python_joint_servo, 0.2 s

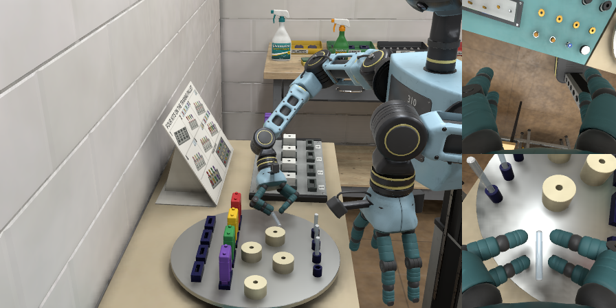R joints 51 76 -88 108 124 -45 -1, 355 -203 48, -4 71 -70, 100 5 0, 22, tips 19 -19 109, 19 19 109, -19 19 109, -19 -19 109. L joints 25 109 -12 110 -69 96 -75, 358 442 338, 0 0 -100, 0 -100 0, 112, tips 19 66 131, 19 -66 131, -19 -66 131, -19 66 131. Torso joints 796. Base. Camera 688 1088 843, -14 -90 -42, -99 16 -2
right.servo_j([0.885, 1.326, -1.533, 1.880, 2.157, -0.784, -0.025])
right.gripper.move(0.022)
right.move_thumb(0.019, -0.019, 0.109)
right.move_index(0.019, 0.019, 0.109)
right.move_middle(-0.019, 0.019, 0.109)
right.move_ring(-0.019, -0.019, 0.109)
left.servo_j([0.431, 1.910, -0.212, 1.927, -1.196, 1.680, -1.303])
left.gripper.move(0.112)
left.move_thumb(0.019, 0.066, 0.131)
left.move_index(0.019, -0.066, 0.131)
left.move_middle(-0.019, -0.066, 0.131)
left.move_ring(-0.019, 0.066, 0.131)
torso.move(0.796)
base.move(0.000, 0.000, 0.000)

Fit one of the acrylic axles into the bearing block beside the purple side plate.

right.servo_j([0.865, 1.306, -1.538, 1.854, 2.158, -0.766, -0.049])
left.servo_j([0.432, 1.911, -0.213, 1.927, -1.196, 1.680, -1.304])
